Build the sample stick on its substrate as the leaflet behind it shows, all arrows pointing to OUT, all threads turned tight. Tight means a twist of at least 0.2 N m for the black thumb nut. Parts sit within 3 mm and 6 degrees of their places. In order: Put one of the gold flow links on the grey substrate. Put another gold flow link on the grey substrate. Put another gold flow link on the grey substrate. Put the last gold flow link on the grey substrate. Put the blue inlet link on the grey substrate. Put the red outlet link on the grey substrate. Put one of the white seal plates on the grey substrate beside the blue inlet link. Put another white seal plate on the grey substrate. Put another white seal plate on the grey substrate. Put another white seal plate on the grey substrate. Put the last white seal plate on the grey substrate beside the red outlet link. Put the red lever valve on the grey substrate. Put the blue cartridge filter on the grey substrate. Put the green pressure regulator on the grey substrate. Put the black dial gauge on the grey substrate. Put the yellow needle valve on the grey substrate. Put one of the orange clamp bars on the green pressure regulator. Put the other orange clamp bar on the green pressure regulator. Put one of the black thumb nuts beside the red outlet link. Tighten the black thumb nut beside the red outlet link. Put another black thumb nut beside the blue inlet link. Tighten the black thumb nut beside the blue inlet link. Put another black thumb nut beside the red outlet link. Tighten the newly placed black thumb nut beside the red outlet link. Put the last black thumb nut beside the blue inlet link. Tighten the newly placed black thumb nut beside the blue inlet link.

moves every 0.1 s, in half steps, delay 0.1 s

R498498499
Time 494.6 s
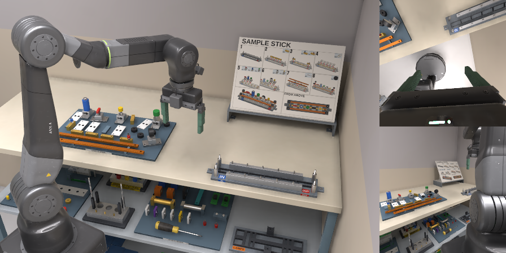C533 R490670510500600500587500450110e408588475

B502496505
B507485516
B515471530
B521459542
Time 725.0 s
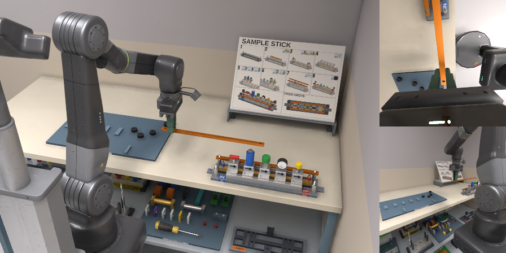C533 R483695542499600500473500404013e432587483

R623496450
R619506453
R605518458
R586530465
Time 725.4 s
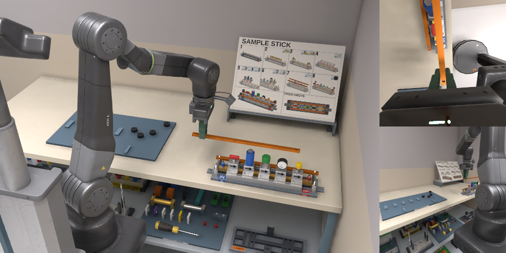C533 R512695530499600500473500404013e446590488

R559546475
R534558486
R513568494
R503570499
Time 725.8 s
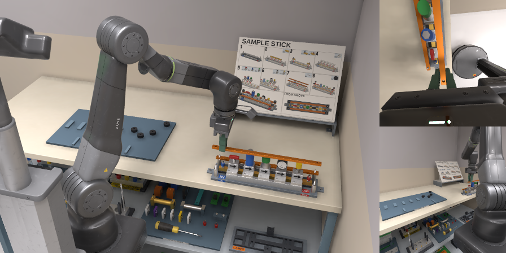C533 R524706525499600500473500404013e457595493

R500556500
R498536499
R498516499
hold
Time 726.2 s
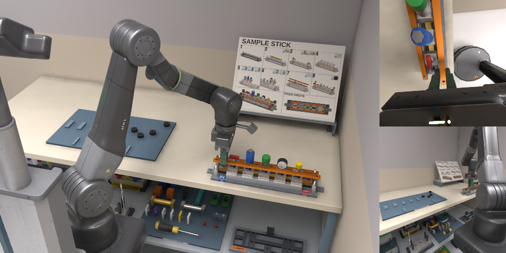C533 R524717525499600500473500404013e461597496

hold
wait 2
R496498500
R493498500
hold
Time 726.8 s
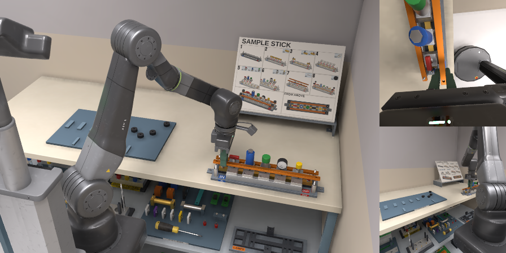C533 R524718525500600500473500404013e461597496

hold
hold
R498498496
R498500496500500500500
R499502497
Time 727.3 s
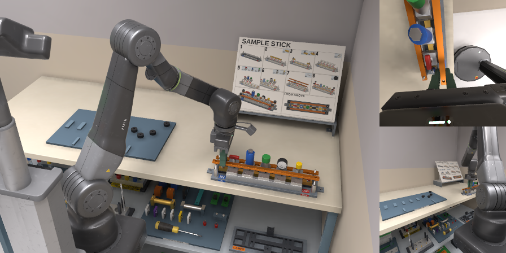C533 R523718525499600500473500404013e461597496

R498504499
R498504499
R498504499
R497502501
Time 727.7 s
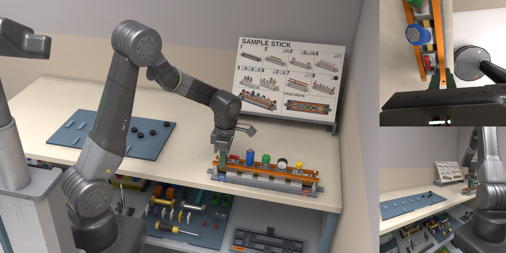C533 R524719525499600500473500404013e462598497

R499502502
R499502502
R497504501
R498504499
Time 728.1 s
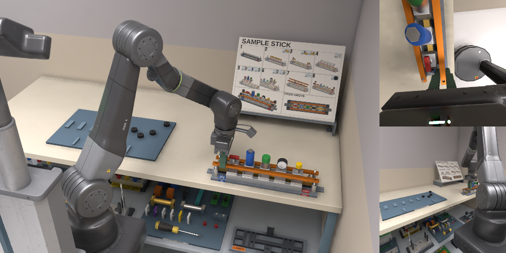C533 R524720525499600500473500404013e462598497

R498504499500502500500
R498506499
R498508499
R498508499
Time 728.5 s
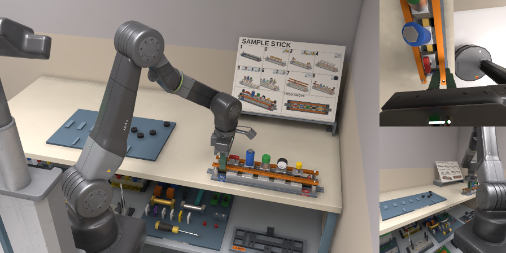C533 R524721525498600500472500404013e463599498

R498508499499500497500
R497506498
R497504498501500498500
R498502499
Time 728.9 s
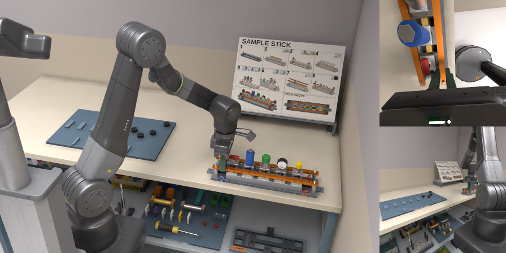C533 R524724525500600500472500404013e464599499

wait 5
R497500498
hold
hold
R497502501500500500510
R497502501500500500506
hold
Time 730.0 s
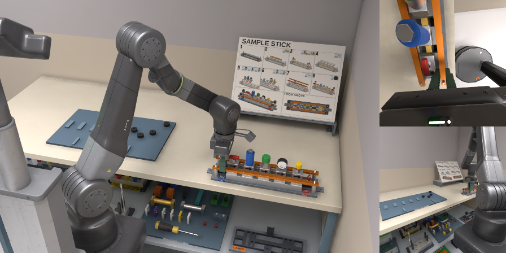C533 R524724525500600500472500404013e464599499

hold
hold
hold
hold
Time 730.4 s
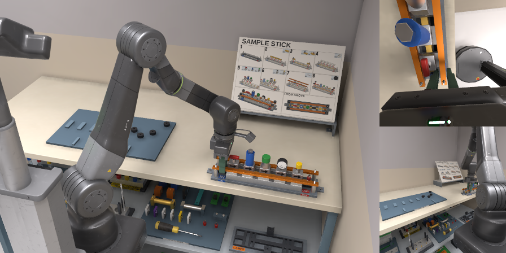C533 R524724525500600500472500404019e464600499

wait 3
R496480500
R490460505500498500500
R475448522500494500500
R458450540500490500518
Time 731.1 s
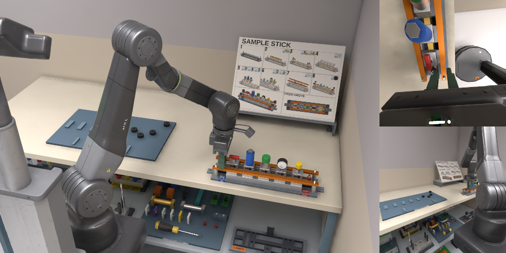C533 R521717528500600500474500403019e459597497

R442466558500488500500
R430488570500484500500
R423504575500482500500
R423510575500484500500
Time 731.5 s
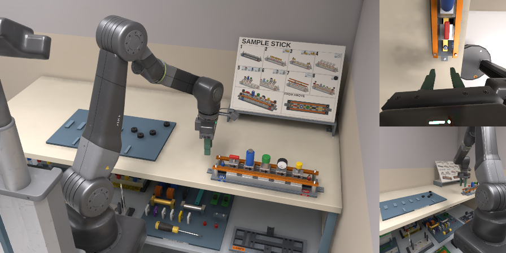C533 R507714542500600500486500401037e450595500

R423514575502484501500
R424514576502482501500
R424514576500482500500
R423512575500484500500
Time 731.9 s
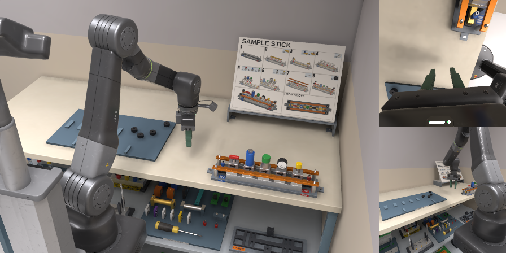C533 R490717560501600499499499400037e444596508

R424514573502484501500
R425514574502484501500
R425514574502482501500
R425516574502482501500
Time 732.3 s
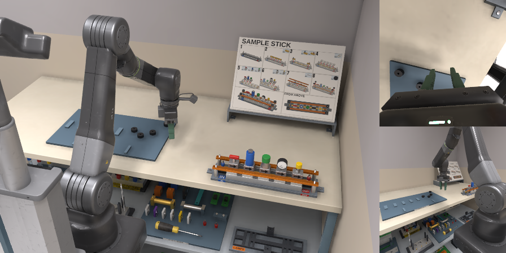C533 R474720577501600500512500401037e438600517

R427516571502484501500
R433516565502486501500
R450516549500488500500
R467516532500492500500
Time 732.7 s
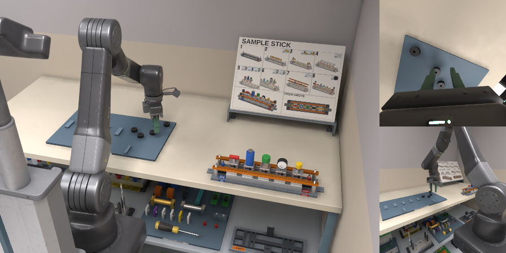C533 R460724591501600500523499403037e432605527

R485508514
R496502502
hold
hold
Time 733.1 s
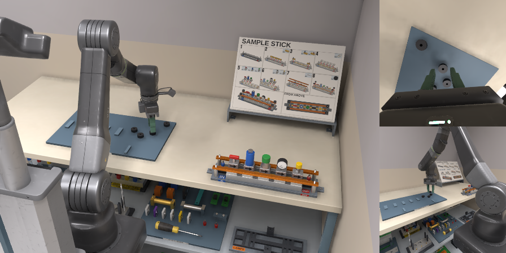C533 R458726593500600500524500403037e431606528

hold
hold
hold
R502496497
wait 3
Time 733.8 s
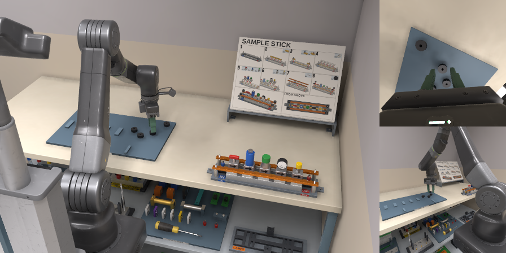C533 R458725593500600500524500403037e431606528

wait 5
R498510499
R498520499
R501522498
R501518498
R499514497
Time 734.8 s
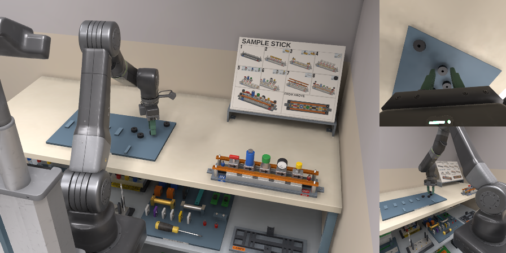C533 R458729593500600500524500403037e432608531

R498508499
R500504500
hold
hold
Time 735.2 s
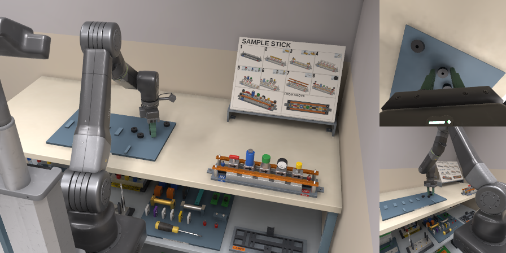C533 R458732593500600500524500403037e432608532

R499498497500500500476
hold
hold
hold
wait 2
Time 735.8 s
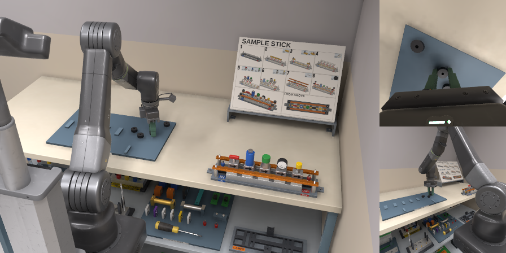C533 R458731593500600500524500403025e432608532

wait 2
R501480498
R506458494502498501500
R526438480502490501500
R551428465500480500500
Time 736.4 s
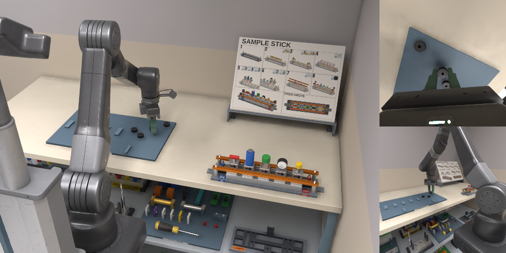C533 R460723591500600501528501404025e432604526

R579432450498470499500
R598446437498462499500
R607460431500458500500
R608468429500456500500
